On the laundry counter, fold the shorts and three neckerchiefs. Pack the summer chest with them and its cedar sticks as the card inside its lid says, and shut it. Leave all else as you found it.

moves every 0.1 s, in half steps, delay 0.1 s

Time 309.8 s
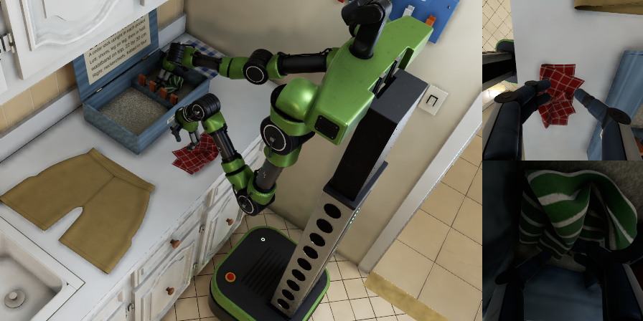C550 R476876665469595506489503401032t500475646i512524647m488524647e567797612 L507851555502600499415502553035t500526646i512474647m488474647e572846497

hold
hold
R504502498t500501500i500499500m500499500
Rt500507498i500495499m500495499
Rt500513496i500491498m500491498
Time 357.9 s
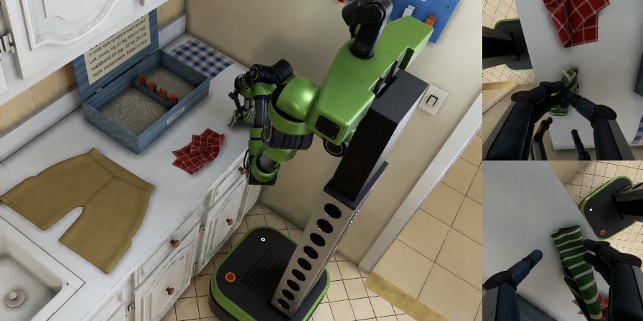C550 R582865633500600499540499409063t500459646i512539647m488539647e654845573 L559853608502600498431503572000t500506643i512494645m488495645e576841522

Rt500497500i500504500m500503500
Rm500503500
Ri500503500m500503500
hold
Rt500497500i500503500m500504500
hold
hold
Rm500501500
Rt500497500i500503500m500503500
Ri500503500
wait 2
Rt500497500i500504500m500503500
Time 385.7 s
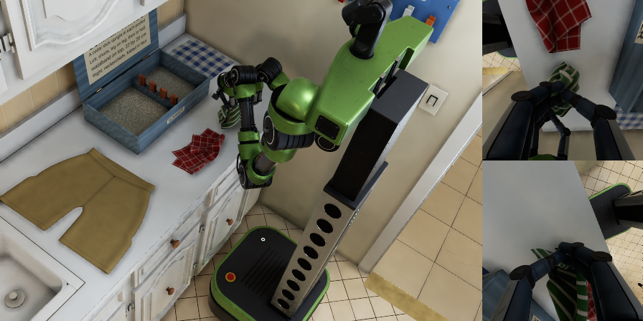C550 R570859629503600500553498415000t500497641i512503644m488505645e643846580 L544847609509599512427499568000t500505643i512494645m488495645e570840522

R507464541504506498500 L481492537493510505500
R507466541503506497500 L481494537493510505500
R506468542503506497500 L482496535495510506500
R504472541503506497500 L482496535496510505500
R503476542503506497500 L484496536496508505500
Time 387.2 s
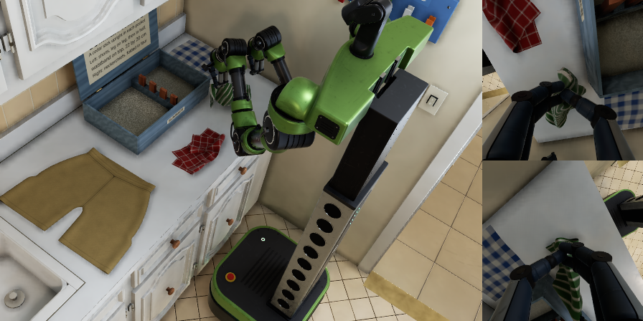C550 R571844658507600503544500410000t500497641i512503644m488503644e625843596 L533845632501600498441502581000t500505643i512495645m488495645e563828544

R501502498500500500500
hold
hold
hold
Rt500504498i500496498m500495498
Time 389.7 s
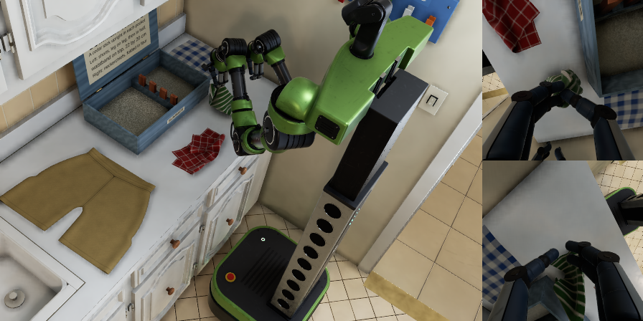C550 R571849655506600501544499410013t500484645i512515646m488514646e629844592 L533844632501600499441502581000t500505643i512495645m488495645e563828544

R499530483497500503500t500493500i500507500m500507500
R500530482t500495500
R500530484497500503500t500494500i500507500m500507500
R500530482
R499530483497500503500t500494500i500506500m500507500
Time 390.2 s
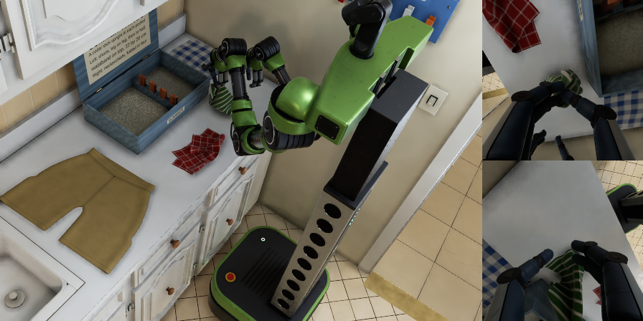C550 R570856652504600500544498410029t500476646i512523646m488523646e633845589 L533844632501600499441502581000t500505643i512495645m488495645e563828544

R499530483
R500530484499500504500t500494500i500506500m500506500
R500530484
R500526484t500495500i500505500m500505500
R499522486499500502500
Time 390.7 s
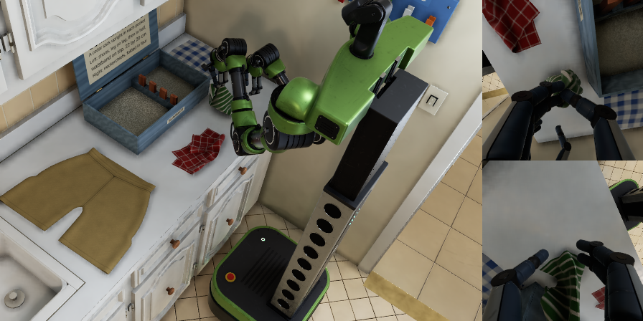C550 R570862649502600499544498410044t500469646i512530646m488530646e637846585 L533844632501600499441502581000t500505643i512495645m488495645e563828544

R499516489
hold
hold
hold
hold
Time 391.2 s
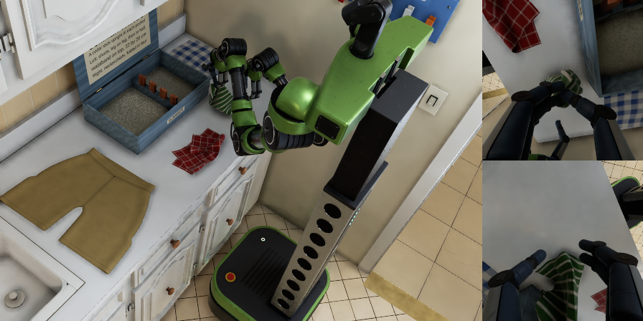C550 R570865647501600498544498410049t500466646i512533646m488533646e638846584 L533844632501600499441502581000t500505643i512495645m488495645e563828544

hold
hold
R503500497
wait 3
R497504495t500501500 L501500498503498497500
R491510492500498500500t500504499i500497500m500497500 L500500497505498494500
R483516486501494498500t500503500 L500500497509494489500
R477520480501492498500t500505499i500496500m500496500 L498502496512494486500
R474522478501492498500t500502500 L501502496513492482500
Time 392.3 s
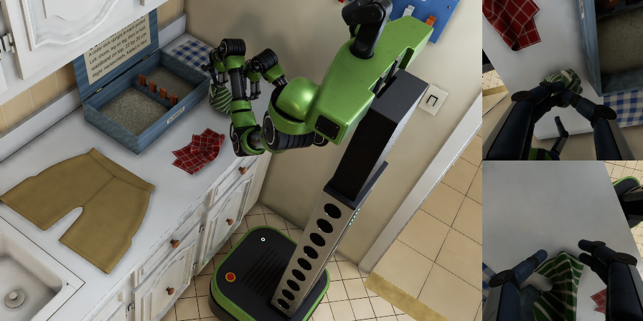C550 R568866646502600498545497411044t500469645i512531646m488531646e638846584 L533844632505600502440501580000t500505643i512495645m488495645e562829543

R474524478501492498500t500504500i500497500m500497500 L500502494513492482500
R477526477501492496500t500510498i500493499m500492499 L500500497512492484500
R477528477503492497500t500501500i500499500m500499500 L500500497509494489500
R477528477501492498500t500505499i500495499m500495499 L501500498505498494500
R479528476501492498500t500499502i500498501m500498501
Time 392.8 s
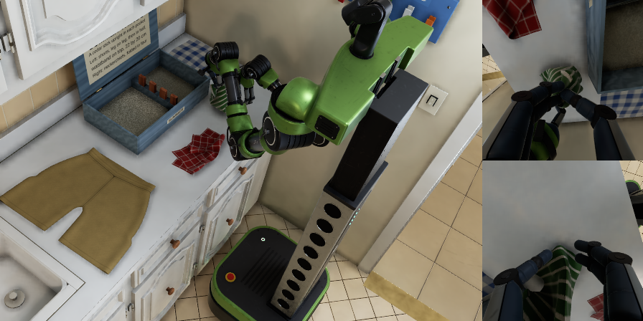C550 R562872641504600500551497414032t500476644i512526646m488526646e638846584 L533844632516598511436502577000t500505643i512494645m488495645e561830540

R480530477501490498500t500504500i500497500m500497500
R482530479501490498500t500500501i500499501m500499501
R486526482501492498500t500504499i500497499m500497499
R489520485t500499500i500500501m500499500
R495512490500498500500
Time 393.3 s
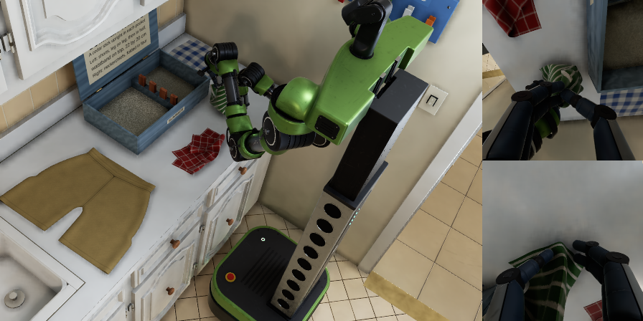C550 R558878637506600501556497417027t500478645i512522646m488522646e638846583 L533844632517598512436502577000t500505643i512494645m488495645e561830540

Ri500501501m500501501
hold
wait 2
Rt500499501i500499500m500499500
Rt500503500i500495499m500496499
Rt500502501m500496500
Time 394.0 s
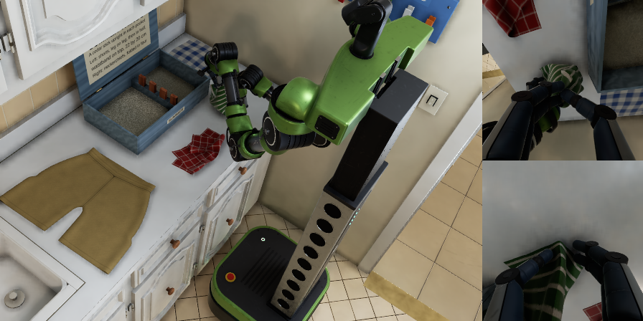C550 R557879636506600501557497418028t500476645i512522647m488522647e638846583 L533844632517598512436502577000t500505643i512494645m488495645e561830540

Rt500503499m500497499
Rt500508497i500493498m500493498
Rt500514495i500489497m500489497
Rt500514495i500489497m500489497
Rt500511496i500491497m500491497
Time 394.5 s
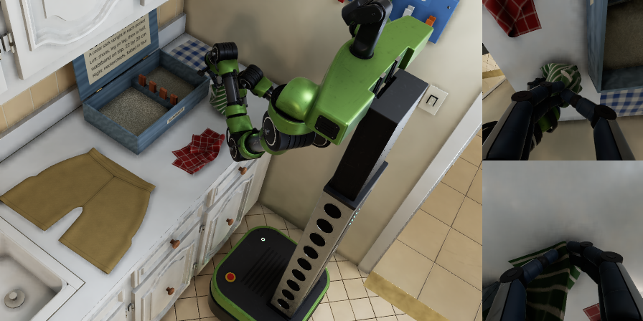C550 R557879636506600501557497418004t500490641i512511644m488511644e638846583 L533844632517598512436502577000t500505643i512494645m488495645e561830540

Rt500507498i500493498m500493498
Rt500505499m500494499
Ri500495499
Rt500506498i500494498m500493498
Rt500507498
Ri500493498m500493497
Rm500492497
Rt500507497
Rt500507497i500493497m500492497
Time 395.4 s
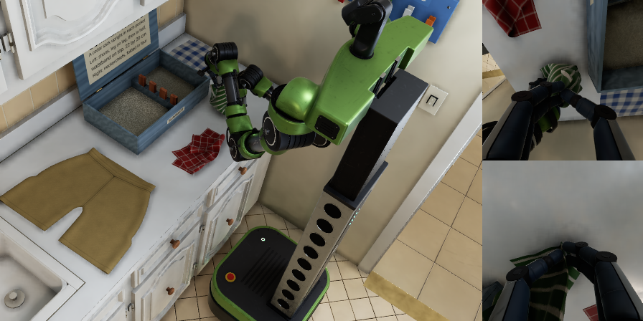C550 R557879636506600501557497418000t500494642i512507644m488507644e638846583 L533844632517598512436502577000t500505643i512494645m488495645e561830540

Rt500507497i500492497
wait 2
R501500498t500514493i500487494m500488495 Lt500482490i500514493m500516492
R504498501t500516491i500485493m500486494 Lt500481489i500515492m500517491
R506492505t500517491m500486493
R511488509i500485493m500486493
R514484512502502501500
R518480516502504501500 L501498498
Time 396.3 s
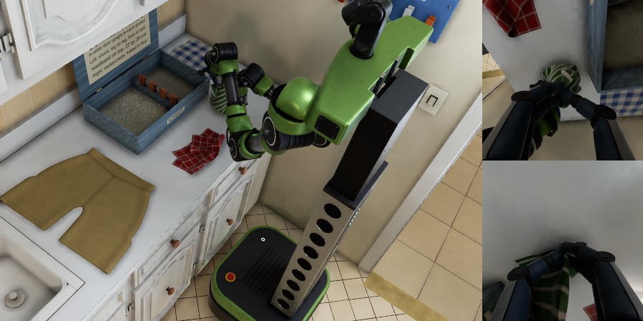C550 R559877638506600501557497418000t500494642i512506644m488506644e638846583 L533844632517598512436502577000t500505643i512495645m488495645e561830540

R521472518m500485493 L503498497499500502500
R523466523501504498500 L503496497
R523460525501506498500 L501496498497502503500
R523456528501506498500 L501496498497502503500
R523452528503506500500 L501496498496502505500
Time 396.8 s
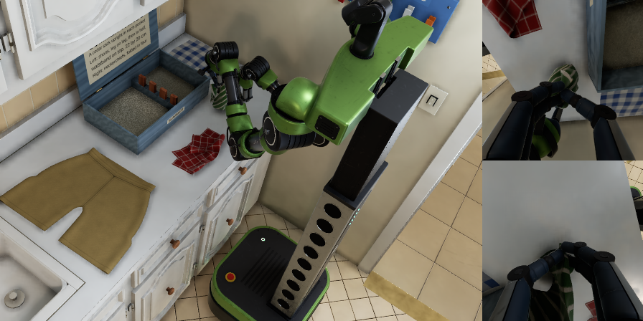C550 R563869643506600501553498415000t500494642i512506644m488506644e637846584 L533843632515598510436502577000t500505643i512495645m488495645e561830541

R522448530503506500500 L503496497498502506500
R520444528 L504496498496502507500
R519442527501506498500 L504496498493504508500
R516442524501506498500 L503496500492504509500
R511444523501506498500 L503498500492504509500
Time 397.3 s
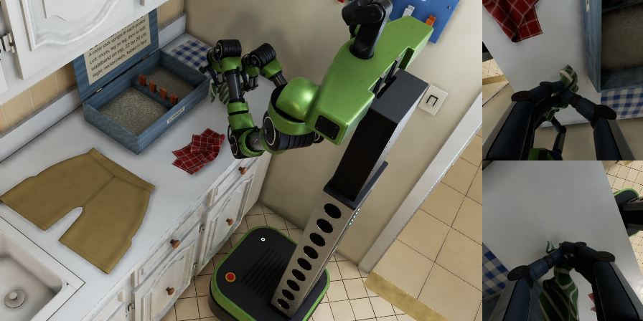C550 R567857650506600502550499413000t500494642i512506645m488506644e632845588 L533842632511599506438502578000t500505643i512495645m488495645e561829543

R508446521502506501500 L501498498495504509500
R507450517 L503496497495504509500i500515492
R504456514501504498500 L503496497495504509500
R502462510501504498500 L504498498493504508500
R501470508 L503498500493502508500
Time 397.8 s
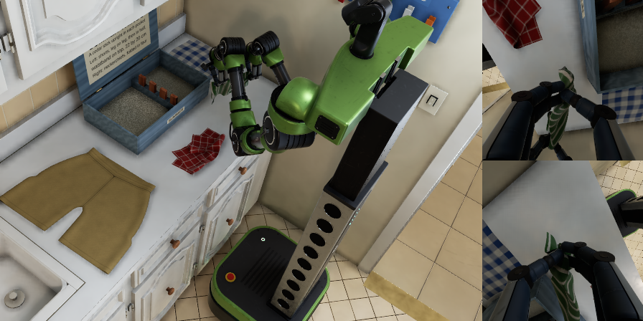C550 R568846654506600503547500412000t500494642i512506645m488506644e626843594 L533842631504600501440501580000t500505643i512495645m488495645e563828544

R502476504 L503498500495502506500
R502484504500502500500
R502490501 L503500497497502503500
hold
R501498498
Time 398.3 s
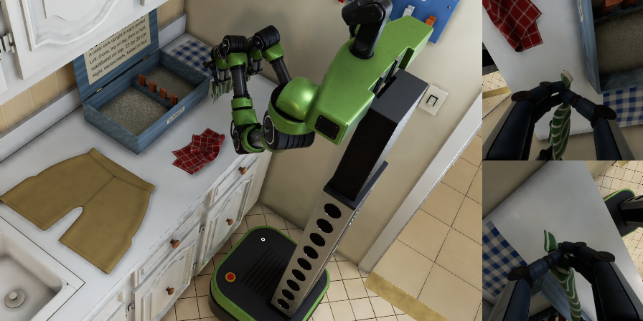C550 R569842655506600503545500411000t500494642i512506645m488506644e624843596 L533841632501600498441502581000t500505643i512495645m488495645e563827545

hold
hold
hold
hold
hold
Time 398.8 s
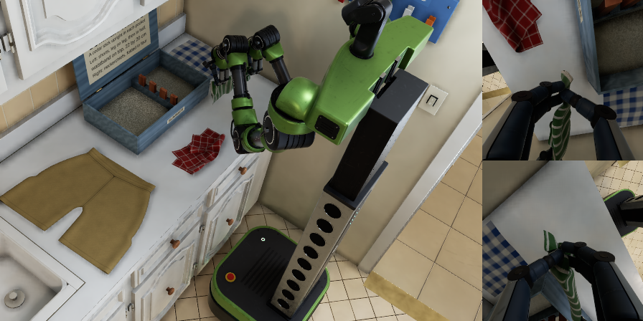C550 R569842655506600503545500411000t500494642i512506645m488506644e624843596 L533841632501600498441502581000t500505643i512495645m488495645e563827545

hold
hold
hold
hold
hold
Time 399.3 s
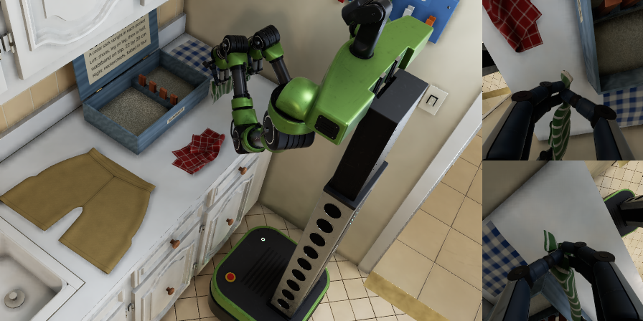C550 R569842655506600503545500411000t500494642i512506645m488506644e624843596 L533841632501600498441502581000t500505643i512495645m488495645e563827545

hold
R506506502503500503500 L500510500503500503500
R509514508505498504500 L500518503507500504500
R514524512508498507500 L500530503510500506500
R515532510511496509500 L502536501512500508500
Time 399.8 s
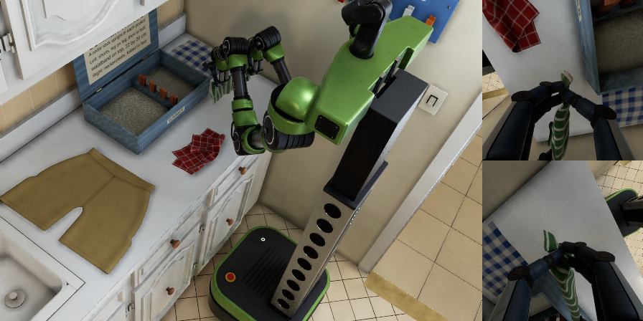C550 R570844657504600505546502411000t500494642i512506644m488506644e626843594 L533844632499600501441498581000t500505643i512495645m488495645e564829543

R513538506512496511500 L503542500513500509500
R511542499514496512500 L505544494515500510500
R511544491514496512500 L508544488515500510500
R510544485514496512500 L510542485515500510500
R513542482511496509500 L513542482512500508500
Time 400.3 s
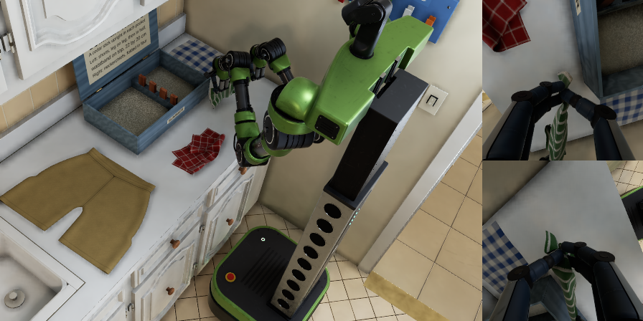C550 R572853657496599514548515413000t500494642i512506645m488506644e638846585 L534853632492599512442486580000t500505642i512495645m488495645e568835534

R514538481508496507500 L513540479508500507500
R517536478506498505500 L515538476506500505500
R517536475506498505500 L517536475506500505500
R519536472506498505500 L518534473506500505500
R521534470506498505500 L518534470505500504500
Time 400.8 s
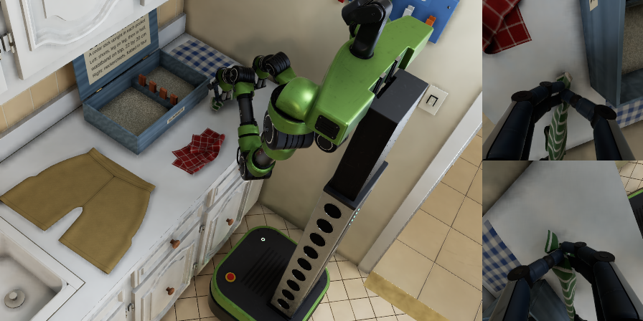C550 R575861652491598519549521415000t500494642i512506645m488506644e649846576 L537861627487598517443479579000t500505642i512495645m488495645e571840524

R519534469505498504500 L519532469506500502500
R519532469505498504500 L521532467506500502500
R519532469505498504500 L522532469506500502500
R521530470506498505500 L521532470506500505500
R521530470506498505500 L521532470506500505500
